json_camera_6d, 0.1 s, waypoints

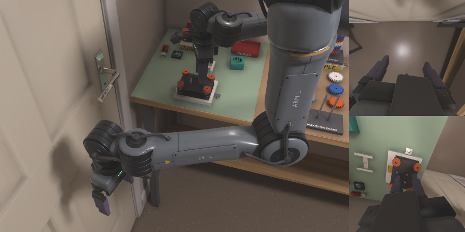R 89 -144 1177, 1 69 73, 13 72 -68, 30. L -145 196 893, 0 69 72, 47 -64 61, 94. Base. Camera 852, 0 -69 -72
{"right": {"position": [0.089, -0.144, 1.177], "rotation": [0.991, -0.100, 0.087, 0.132, 0.719, -0.683], "gripper": 0.030}, "left": {"position": [-0.145, 0.196, 0.893], "rotation": [-0.881, -0.342, 0.327, 0.474, -0.638, 0.607], "gripper": 0.094}, "base": [0.000, 0.000, 0.000]}

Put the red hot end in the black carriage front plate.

{"right": {"position": [0.085, -0.151, 1.186], "rotation": [0.931, -0.266, 0.251, 0.365, 0.671, -0.645], "gripper": 0.030}, "left": {"position": [-0.147, 0.197, 0.894], "rotation": [-0.881, -0.342, 0.327, 0.473, -0.638, 0.607], "gripper": 0.094}, "base": [0.000, 0.000, 0.000]}
